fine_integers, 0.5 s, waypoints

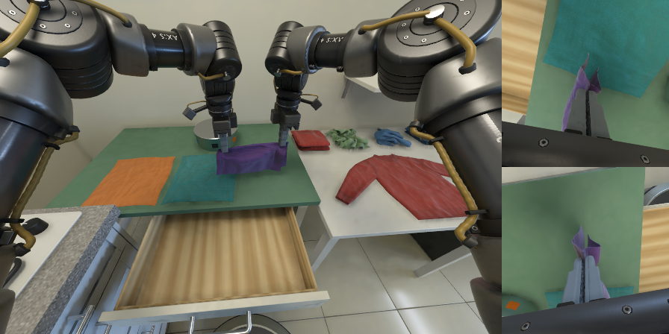R 625 -120 1002, 0 0 -100, -99 -15 0, 2. L 593 76 1001, 0 1 -100, 99 16 0, 2. Base. Head -1 41. Camera 135 -2 1318, 75 -2 -66, -2 -100 0
62492,-12035,100178,23810,-20489,-6,230,59300,7574,100061,-20354,-23857,-36,228,0,0,0,-208,7210

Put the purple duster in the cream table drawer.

49815,-11155,98939,22918,-21511,71,308,47933,8669,98200,-21429,-22927,85,312,-3,0,1,-216,7207
